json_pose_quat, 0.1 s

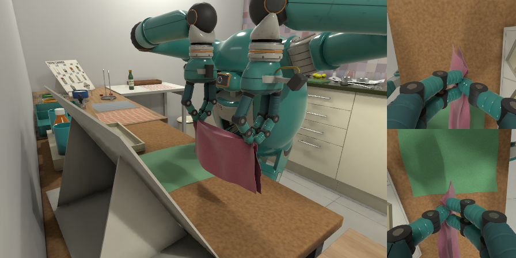R 413 112 979, 1 0 -100, -98 20 -1, 0, tips 0 -12 147, 12 1 147, -12 0 146. L 443 302 979, 1 -1 -100, 98 -21 1, 0, tips 0 17 143, 12 5 143, -12 6 144. Base. Camera 829 530 1138, -65 -69 -32, -73 68 1
{"right": {"position": [0.413, 0.112, 0.979], "rotation": [0.007, -0.631, 0.776, -0.003], "gripper": 0.000, "thumb": [0.000, -0.012, 0.147], "index": [0.012, 0.001, 0.147], "middle": [-0.012, 0.000, 0.146]}, "left": {"position": [0.443, 0.302, 0.979], "rotation": [0.008, 0.777, 0.630, 0.002], "gripper": 0.000, "thumb": [0.000, 0.017, 0.143], "index": [0.012, 0.005, 0.143], "middle": [-0.012, 0.006, 0.144]}, "base": [0.000, 0.000, 0.000]}

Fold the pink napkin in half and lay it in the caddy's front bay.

{"right": {"position": [0.422, 0.080, 0.979], "rotation": [0.010, -0.631, 0.775, -0.008], "thumb": [0.000, 0.012, 0.134], "index": [0.012, -0.014, 0.138], "middle": [-0.012, -0.015, 0.138]}, "left": {"position": [0.450, 0.271, 0.979], "rotation": [0.011, 0.777, 0.630, 0.005], "thumb": [0.000, 0.005, 0.138], "index": [0.012, 0.014, 0.139], "middle": [-0.012, 0.014, 0.139]}}
